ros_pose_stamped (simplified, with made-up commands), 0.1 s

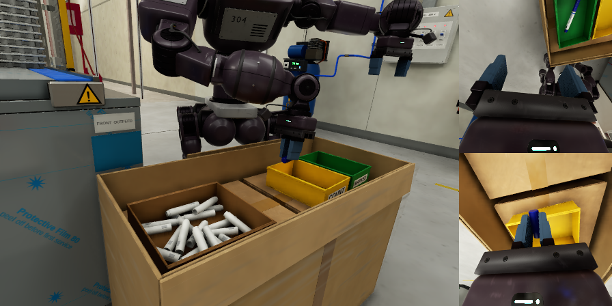R 703 15 546, 14 -14 -98, -93 -36 -8, 15. L 560 402 773, 0 0 -100, 0 -100 0, 94. Camera 1286 -299 754, -92 23 -32, 23 97 6
right_pose: {position: {x: 0.7027, y: 0.0152, z: 0.5462}, orientation: {x: 0.820, y: -0.564, z: 0.095, w: 0.017}}
right_gripper: {position: 0.0152}
left_pose: {position: {x: 0.5604, y: 0.4021, z: 0.7730}, orientation: {x: 1.000, y: -0.001, z: 0.001, w: 0.001}}
left_gripper: {position: 0.0940}

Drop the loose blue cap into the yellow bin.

right_pose: {position: {x: 0.6821, y: 0.0638, z: 0.5391}, orientation: {x: 0.835, y: -0.544, z: 0.087, w: -0.001}}
right_gripper: {position: 0.0131}
